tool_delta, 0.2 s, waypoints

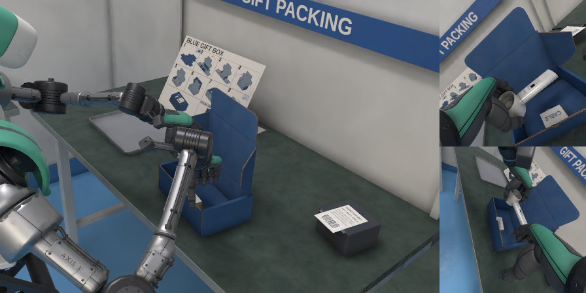R -16 645 914, 4 100 1, 14 -2 99, 81, tips 15 -1 124, 21 94 125, 4 94 125, -13 95 122, -28 95 107. L -53 649 1122, 19 98 12, -83 22 -51, 48, tips 15 -14 124, 21 -76 125, 4 -79 125, -12 -73 122, -28 -74 109. Base. Camera 817, 3 49 87, 100 -6 0

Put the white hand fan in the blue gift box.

R493471501502503519500t500500500i500500500m500500500r500500500l500501500 L502472538501500499485t500483498i500508499m500507498r500501500l500500500 B500500500
